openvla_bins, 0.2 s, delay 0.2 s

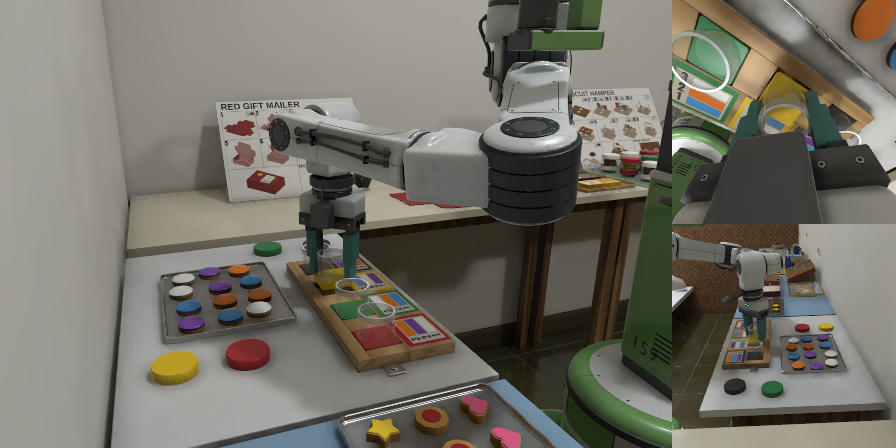R -5 70 852, 1 96 29, -91 -11 41, 51. Base. Camera 372, -1 -96 -30

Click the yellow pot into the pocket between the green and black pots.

128 130 129 128 128 128 130 128 128 128
